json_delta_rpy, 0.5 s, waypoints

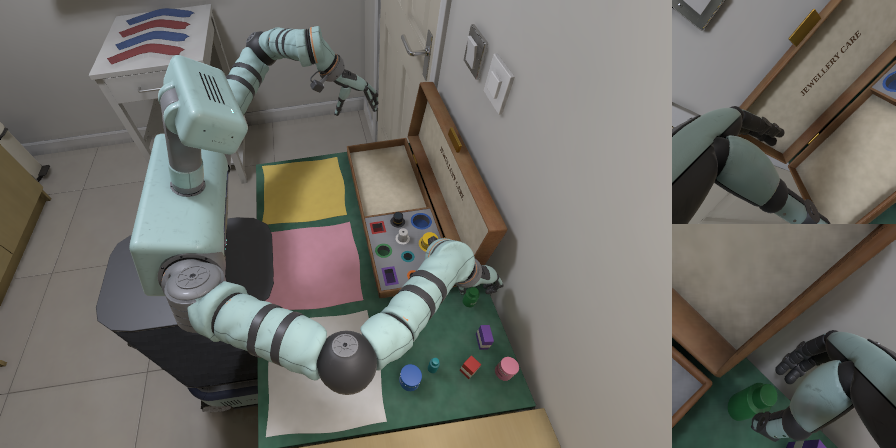R 693 -213 70, 0 0 -100, 100 0 0, 43, tips 13 11 104, 18 67 105, 3 67 105. L 495 248 262, 0 0 -100, -100 0 0, 81, tips 13 10 103, 18 -89 104, 3 -90 105. Base. Camera 374 -582 883, 3 60 -80, 99 -13 -7

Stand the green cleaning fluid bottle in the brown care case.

{"right": {"position": {"x": -0.3, "y": 1.3, "z": -28.2}, "rotation": {"roll": 0.0, "pitch": -0.4, "yaw": 0.0}, "thumb": {"thumb_x": 0.1, "thumb_y": -0.4, "thumb_z": 0.0}}, "left": {"position": {"x": -0.6, "y": -0.4, "z": 0.4}, "rotation": {"roll": 0.0, "pitch": -0.1, "yaw": 0.0}}}
